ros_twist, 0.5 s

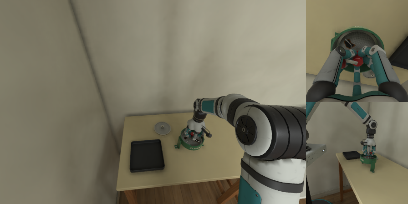R 573 131 123, 0 -1 -100, 19 98 -1, 21, tips 0 -15 145, 16 -5 141, 13 15 143, -12 17 143, -16 -6 142. Base. Camera 25 215 782, 74 26 -62, 33 -95 0

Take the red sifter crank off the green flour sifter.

twist: {linear: {x: 0.005, y: -0.025, z: 0.130}, angular: {x: 0.00, y: 0.00, z: 0.00}}
gripper: {position: 0.005}
thumb: {thumb_x: 0.000, thumb_y: -0.008, thumb_z: 0.009}
index: {index_x: 0.010, index_y: -0.007, index_z: 0.012}
middle: {middle_x: 0.006, middle_y: 0.012, middle_z: 0.015}
ring: {ring_x: -0.008, ring_y: 0.008, ring_z: 0.013}
little: {little_x: -0.013, little_y: 0.002, little_z: 0.014}
cmd_vel: {linear: {x: 0.000, y: 0.000}, angular: {z: 0.000}}
